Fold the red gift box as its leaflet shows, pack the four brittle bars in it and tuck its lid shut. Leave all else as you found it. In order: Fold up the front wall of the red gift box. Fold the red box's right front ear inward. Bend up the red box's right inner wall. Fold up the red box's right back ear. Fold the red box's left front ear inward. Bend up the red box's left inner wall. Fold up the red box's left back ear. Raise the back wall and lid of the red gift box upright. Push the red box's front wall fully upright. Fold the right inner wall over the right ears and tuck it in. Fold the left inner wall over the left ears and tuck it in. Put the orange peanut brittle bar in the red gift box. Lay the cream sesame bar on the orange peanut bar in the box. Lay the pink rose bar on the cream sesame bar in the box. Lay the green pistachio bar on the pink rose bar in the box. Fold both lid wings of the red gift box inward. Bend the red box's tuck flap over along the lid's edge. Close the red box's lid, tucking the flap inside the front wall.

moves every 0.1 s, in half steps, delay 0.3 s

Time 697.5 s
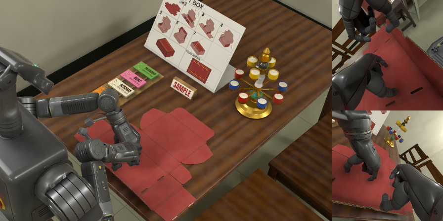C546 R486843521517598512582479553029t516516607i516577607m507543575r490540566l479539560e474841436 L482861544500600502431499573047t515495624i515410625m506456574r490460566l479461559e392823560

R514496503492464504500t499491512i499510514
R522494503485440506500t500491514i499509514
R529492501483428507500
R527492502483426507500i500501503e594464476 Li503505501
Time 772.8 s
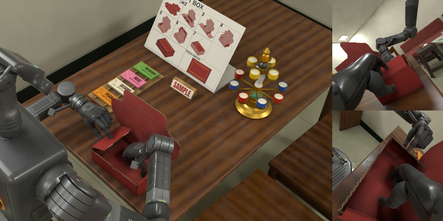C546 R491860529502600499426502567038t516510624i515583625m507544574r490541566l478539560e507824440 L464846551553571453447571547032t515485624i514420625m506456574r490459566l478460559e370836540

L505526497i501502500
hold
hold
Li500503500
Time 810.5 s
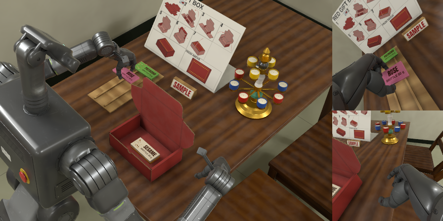C546 R552847518456581539571505571038t516510624i515584625m507544574r490541566l478539560e509828423 L476843635498600498430497428029t515485624i515425625m506456566r490460559l478460554e388814592

L482484363487502515500m500499499r500499499l500499499
L507490359484502516500
L527492361487500513500
L554494368494500506500
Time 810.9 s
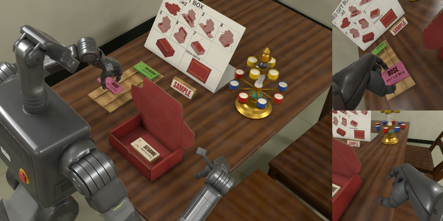C546 R552847518456581539571504571038t516510624i515584625m507544574r490541566l478539560e509828423 L464837611492599493428489431029t515485624i515425625m506456563r490459557l478459552e376813590

L574496379501500498500
L590498389504500493500
L595502397507500492500
L595512405509502491500
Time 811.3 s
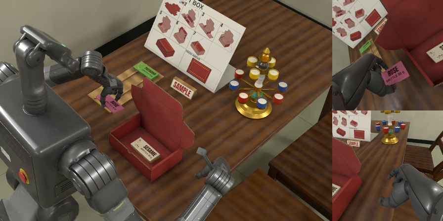C546 R552847518456581539571504571038t516510624i515584625m507544574r490541566l478539560e509828423 L468836584484598486429479433030t515485624i515425625m506455563r490458556l478458551e389820586

L588526413511502487500
L578542425514500484500e549516455
L566550434515500482500e533516458
L542536457511500487500
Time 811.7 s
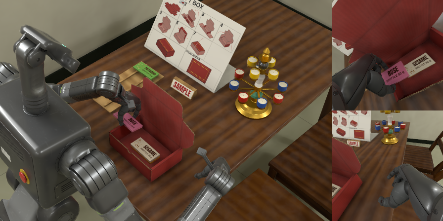C546 R552847518456581539571504571038t516510624i515584625m507544574r490541566l478539560e509828423 L488837561490599492428487432030t515485624i515425625m506455563r490458556l478458551e414826575

L516516482
hold
hold
hold
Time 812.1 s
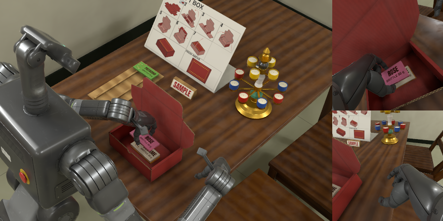C546 R552847518456581539571504571038t516510624i515584625m507544574r490541566l478539560e509828423 L500845550499600500427499432030t515485624i515425625m506455563r490458556l478458551e419828569

hold
hold
L497500503
hold
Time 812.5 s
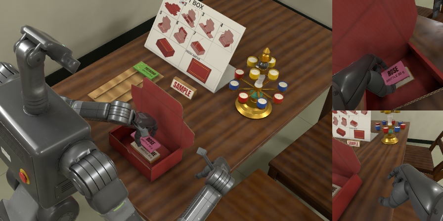C546 R552847518456581539571504571038t516510624i515584625m507544574r490541566l478539560e509828423 L500845550500600500427500432030t515485624i515425625m506455563r490458556l478458551e419828569

hold
hold
L499530502
L499558502
L497564501
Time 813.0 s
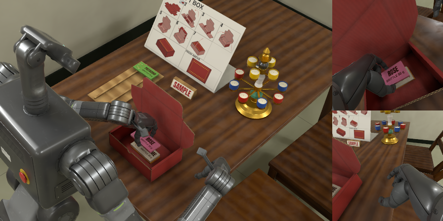C546 R552847518456581539571504571038t516510624i515584625m507544574r490541566l478539560e509828423 L500846551500600500427500432030t515485624i515425625m506455563r490458556l478458551e418828569

L498542499
L498520499
hold
hold
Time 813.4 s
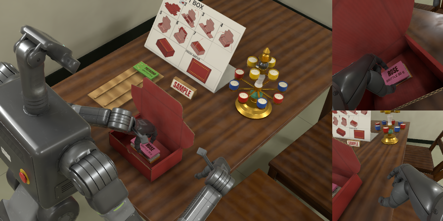C546 R552847518456581539571504571038t516510624i515584625m507544574r490541566l478539560e509828423 L500855551499600500427500432030t515485624i515425625m506455563r490458556l478458551e415830568

hold
Lt500494499i500506499
Lt501500500i500501500
Lt500501500i500499500
Lt500501500i500498500
Lt499502500i500498500
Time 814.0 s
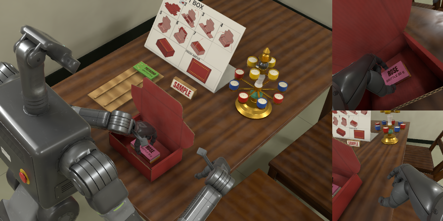C546 R552847518456581539571504571038t516510624i515584625m507544574r490541566l478539560e509828423 L500857550500600500427500432030t515485624i515424625m506455563r490458556l478458551e414831567

L499498502t500503500i500497500
Lt500504500i500495500m500501504r500500503l501502502
Lm500501506r500501504l500501503
Lt500501500m500500507r500503505l501502505
Lm500500506r500501505l500501504
